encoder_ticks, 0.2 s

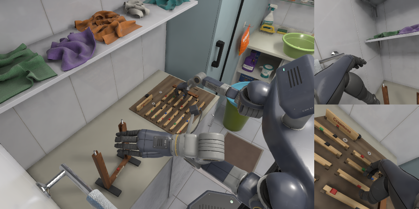R joints 97 56 -76 67 58 -51 -8, 402 -640 840, 0 0 -100, 89 -45 0, 38, tips 15 21 124, 24 73 125, 6 74 125, -10 40 66, -22 39 60. L joints -38 77 24 117 -33 -104 2, 511 124 1321, 62 -33 -71, -78 -34 -52, 96, tips 15 12 123, 21 -106 124, 4 -106 125, -13 -107 122, -28 -104 102. Torso joints 604. Base. Camera 379 486 1852, 13 -70 -70, -98 -18 0
3148,2680,1178,2810,2712,1470,1954,38,15,21,124,24,73,125,6,74,125,-10,40,66,-22,39,60,1615,2925,2324,3379,1675,868,2070,96,15,12,123,21,-106,124,4,-106,125,-13,-107,122,-28,-104,102,604,0,0,2048

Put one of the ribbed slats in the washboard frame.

3143,2667,1176,2796,2704,1488,1949,31,15,29,123,23,70,125,6,70,124,-10,41,66,-21,40,60,1615,2925,2324,3379,1675,868,2070,96,15,12,123,21,-106,124,4,-106,125,-13,-107,122,-28,-104,102,604,0,0,2048
